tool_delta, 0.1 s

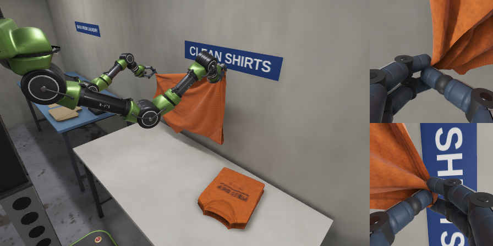R 200 339 1151, 50 11 86, 6 -99 9, 0, tips 0 -6 145, 12 4 147, -12 3 146. L -233 488 1613, 78 28 55, -23 96 -16, 0, tips 0 -2 140, 12 -9 146, -12 -3 144. Base. Camera 1017, 0 50 87, 100 1 0

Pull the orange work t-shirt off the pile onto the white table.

R498506505499499500501t500527483i500476486m500480488 L499493505501500500500t500484490i500519490m500516491 B500500500
